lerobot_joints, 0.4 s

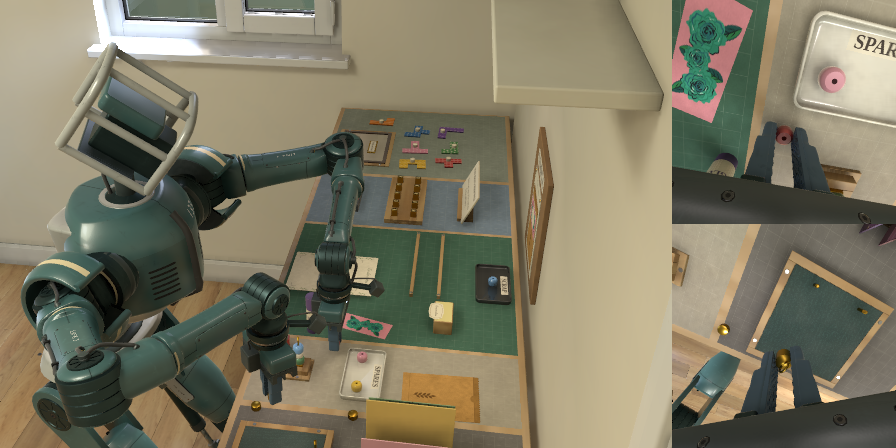R joints 112 45 -103 117 -74 87 -162, 386 -159 139, -1 0 -100, 79 -62 0, 15. L joints 97 37 -107 115 90 -76 88, 391 122 25, 0 0 -100, 19 -98 0, 17. Torso joints 301. Base. Camera 853 -1018 1104, -31 78 -54, 93 36 -2
{"right_j1.pos": 112.5, "right_j2.pos": 44.8, "right_j3.pos": -102.5, "right_j4.pos": 117.2, "right_j5.pos": -73.9, "right_j6.pos": 86.5, "right_j7.pos": -161.8, "right_grip.pos": 13, "left_j1.pos": 97.1, "left_j2.pos": 37.4, "left_j3.pos": -106.6, "left_j4.pos": 115.3, "left_j5.pos": 90.0, "left_j6.pos": -76.4, "left_j7.pos": 88.2, "left_grip.pos": 16, "t1.pos": 301.4, "forward.pos": 0.0, "left.pos": 0.0, "turn_left.pos": 0.0}

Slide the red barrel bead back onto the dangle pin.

{"right_j1.pos": 112.4, "right_j2.pos": 44.8, "right_j3.pos": -102.6, "right_j4.pos": 117.2, "right_j5.pos": -74.0, "right_j6.pos": 86.4, "right_j7.pos": -161.8, "right_grip.pos": 7, "left_j1.pos": 103.9, "left_j2.pos": 37.4, "left_j3.pos": -102.4, "left_j4.pos": 115.8, "left_j5.pos": 98.4, "left_j6.pos": -81.8, "left_j7.pos": 87.8, "left_grip.pos": 12, "t1.pos": 302.1, "forward.pos": -0.1, "left.pos": 0.0, "turn_left.pos": 0.0}
